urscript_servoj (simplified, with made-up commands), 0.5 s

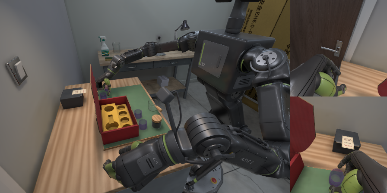R joints 64 48 -71 82 59 -46 58, 632 -237 48, 9 41 -91, 97 -22 -1, 32, tips 15 14 124, 15 79 125, 6 44 74, -10 41 66, -21 39 59. L joints 38 44 -12 93 55 -64 58, 620 310 184, 35 -66 -67, -88 -47 0, 14, tips 15 -26 124, 15 -67 125, 6 -44 75, -10 -40 66, -21 -39 59. Torso joints 451. Base. Camera 622 529 502, -27 -79 -54, -95 32 2
right: servoj([1.1243, 0.8370, -1.2313, 1.4234, 1.0384, -0.7990, 1.0193])
right: rq_move(169)
right: set_thumb([0.015, 0.014, 0.124])
right: set_index([0.015, 0.079, 0.125])
right: set_middle([0.006, 0.044, 0.074])
right: set_ring([-0.010, 0.041, 0.066])
right: set_little([-0.021, 0.039, 0.059])
left: servoj([0.6705, 0.7693, -0.2068, 1.6214, 0.9547, -1.1161, 1.0076])
left: rq_move(218)
left: set_thumb([0.015, -0.026, 0.124])
left: set_index([0.015, -0.067, 0.125])
left: set_middle([0.006, -0.044, 0.075])
left: set_ring([-0.010, -0.040, 0.066])
left: set_little([-0.021, -0.039, 0.059])
set_torso([0.451])
set_base([0.000, 0.000, 0.0000])

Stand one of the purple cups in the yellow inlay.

right: servoj([1.1237, 0.8360, -1.2312, 1.4226, 1.0367, -0.7981, 1.0197])
right: rq_move(193)
right: set_thumb([0.015, 0.021, 0.124])
right: set_index([0.015, 0.074, 0.125])
right: set_middle([0.007, 0.043, 0.074])
left: rq_move(216)
left: set_thumb([0.015, -0.027, 0.125])
left: set_index([0.015, -0.068, 0.125])
set_base([0.000, 0.000, 0.0001])
